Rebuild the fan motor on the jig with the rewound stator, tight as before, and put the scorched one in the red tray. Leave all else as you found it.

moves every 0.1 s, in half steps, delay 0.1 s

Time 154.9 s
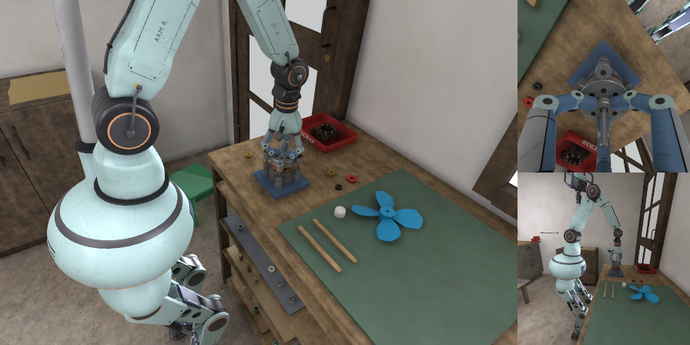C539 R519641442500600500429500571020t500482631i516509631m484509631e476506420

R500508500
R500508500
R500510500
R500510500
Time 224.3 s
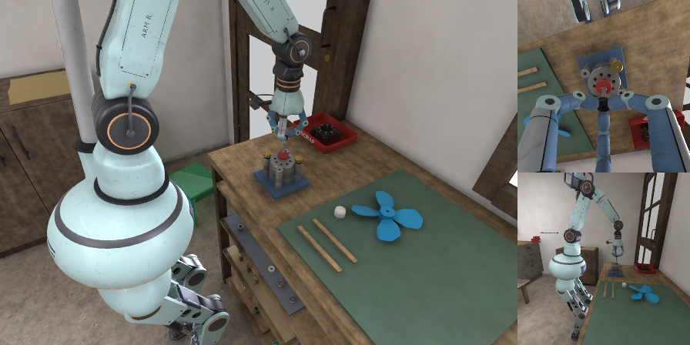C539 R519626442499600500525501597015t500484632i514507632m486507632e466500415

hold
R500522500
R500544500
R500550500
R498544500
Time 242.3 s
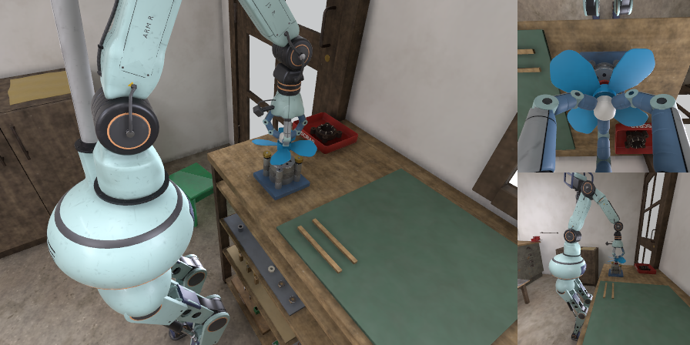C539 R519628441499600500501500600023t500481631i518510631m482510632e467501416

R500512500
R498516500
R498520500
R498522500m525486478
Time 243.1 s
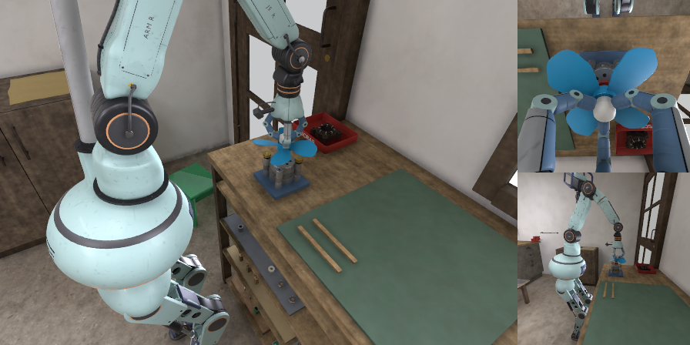C539 R519629441500600500501500600024t500480631i519509631m483510630e468501416

hold
hold
hold
hold
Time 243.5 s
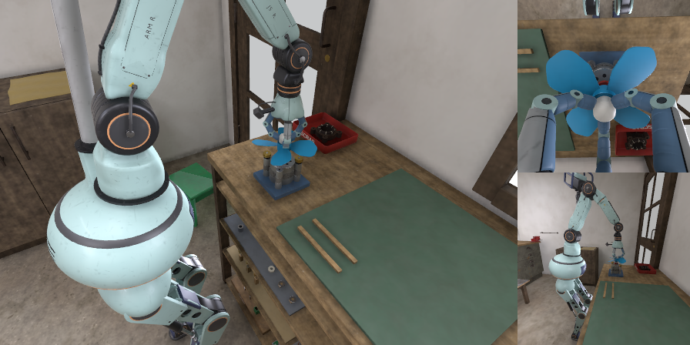C539 R520629441499600500501500600023t500481632i519509631m483510631e468501416

R498496500
R498494500
hold
R500492500
R500490500
R500500500t500519485i474487477m524486478
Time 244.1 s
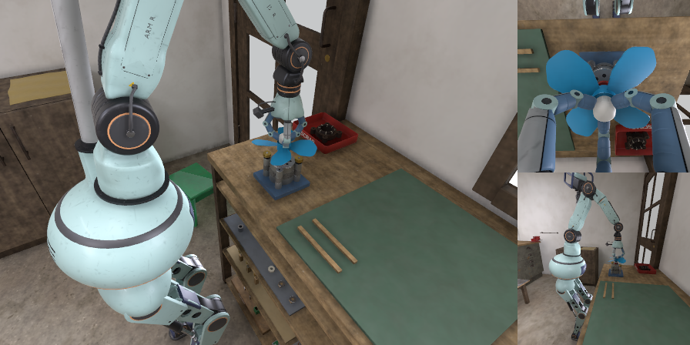C539 R519629441499600500501500600023t500481632i518509632m484510631e468501416

hold
hold
hold
hold
hold
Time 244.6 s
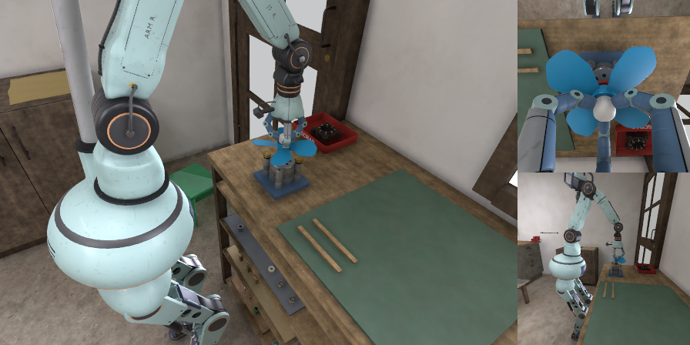C539 R519629441499600500501500600024t500480632i519509632m483510631e468501416

Rt500513491i481491487m517490487
Rt500503498i495497497m505497497
Rt500498500i501501500m499501500
Rt500496500i503502500m497502500
Rt500492500i505504500m494504500
Rt500491500i507505500m491505501
Rt500494500i504504500m494503501
hold
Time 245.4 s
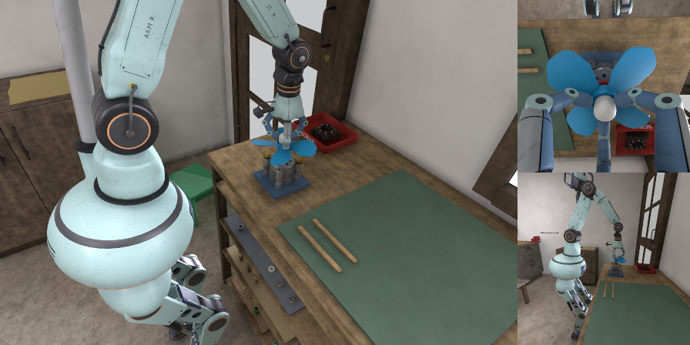C539 R519629441499600500501500600039t500472632i525513632m477514632e468501416

R500494498
R500478498t500501500
R500458500
R498440500
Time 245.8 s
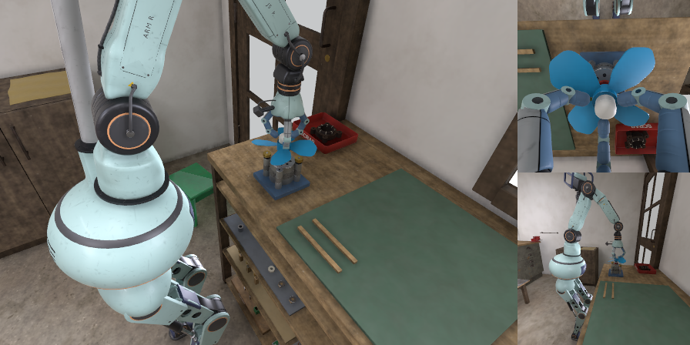C539 R519624441499600500501500600042t500471632i525514632m475514632e465499414

R492428496
R478428489
R459434479
R441448468
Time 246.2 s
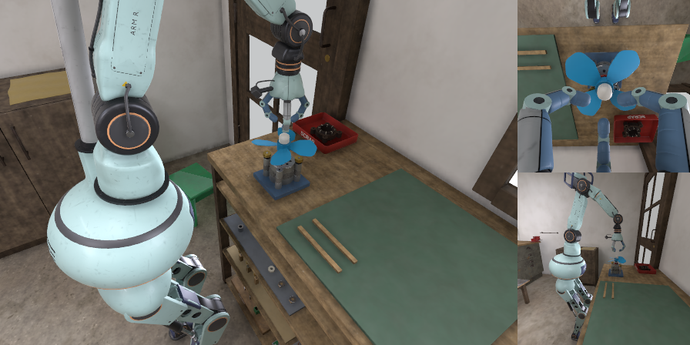C539 R515609439500600500501500600041t500471632i525515632m475514632e452494408

R429460462
R425466462
R431470464
R449478473
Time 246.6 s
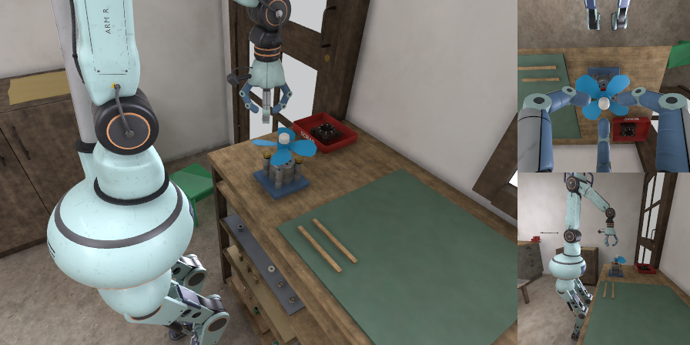C539 R501602431500600500501500600041t500471632i525515632m475514632e433491399

R468486483
R486494492
hold
hold
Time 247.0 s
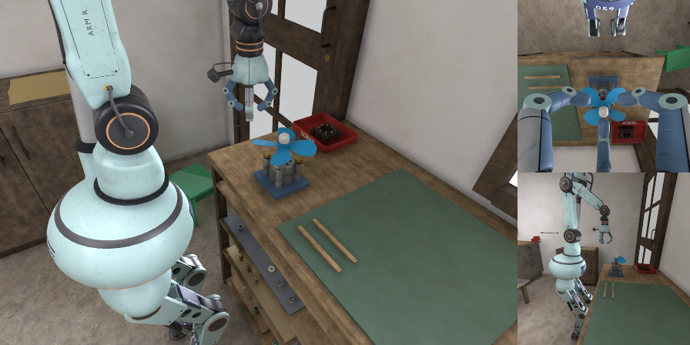C539 R495599428500600500500500600041t500471632i525515632m475514632e428491396

hold
R500500500
hold
hold
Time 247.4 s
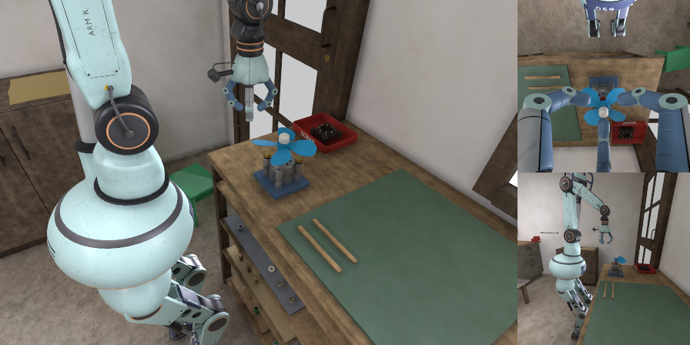C539 R495599428499600500500500600041t500471632i525515632m475514632e428491396

hold
hold
hold
hold
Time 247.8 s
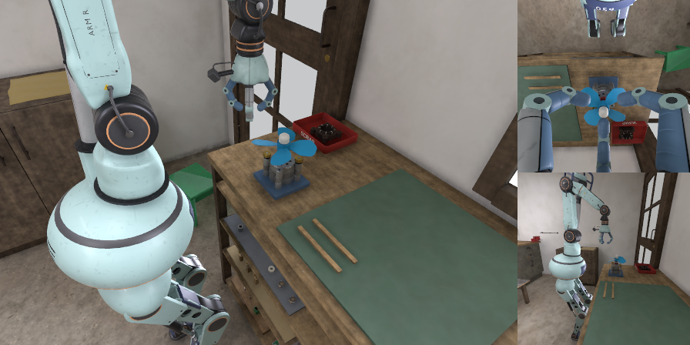C539 R495599428499600500501500600041t500471632i525515632m475514632e428491397

hold
hold
hold
hold
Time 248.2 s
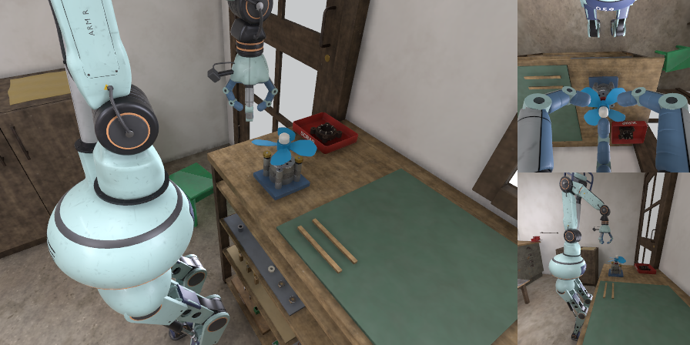C539 R495599428499600500501500600041t500471632i525515632m475514632e428491397

done
